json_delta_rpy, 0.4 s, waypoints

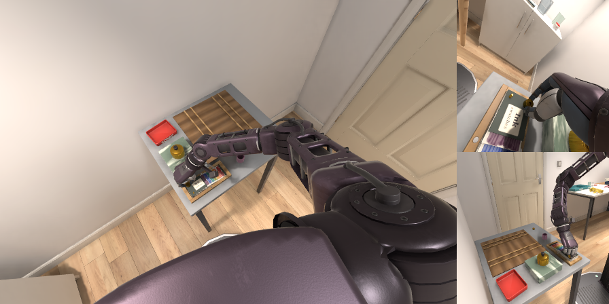R 400 21 824, -1 -1 -100, -7 100 -1, 5, tips 12 27 104, 13 53 105, 5 36 58, -8 34 51, -18 33 47. Base. Head -22 61. Camera 112 -27 1507, 46 -18 -87, -37 -93 0

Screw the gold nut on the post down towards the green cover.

{"arm": {"position": {"x": -0.5, "y": 1.3, "z": -0.1}, "rotation": {"roll": 0.4, "pitch": -0.3, "yaw": -42.9}, "grip": 0.00, "thumb": {"thumb_x": 2.2, "thumb_y": 6.0, "thumb_z": -1.0}, "index": {"index_x": 1.1, "index_y": -6.6, "index_z": -2.2}, "middle": {"middle_x": 0.0, "middle_y": 0.5, "middle_z": -1.6}, "ring": {"ring_x": 0.0, "ring_y": 0.2, "ring_z": -1.2}, "little": {"little_x": 0.0, "little_y": 0.1, "little_z": -1.1}}, "base": {"forward": 0.0, "left": -0.2, "turn_left": 0.0}}
